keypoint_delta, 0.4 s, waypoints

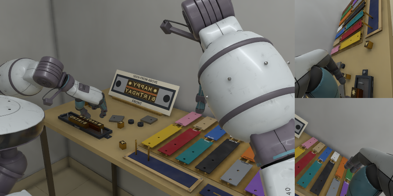R 176 275 670, 0 100 0, 64 0 77, 119, tips 21 -14 152, 30 130 154, 6 130 155. L -201 478 987, 4 89 46, -100 7 -5, 18, tips 22 -31 153, 23 -85 155, 9 -54 92. Base. Camera 562, 0 38 92, 100 -1 0

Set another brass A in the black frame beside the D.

R500500500 L538512452577492507559493469t500500500i500500500m500500500 B500500500
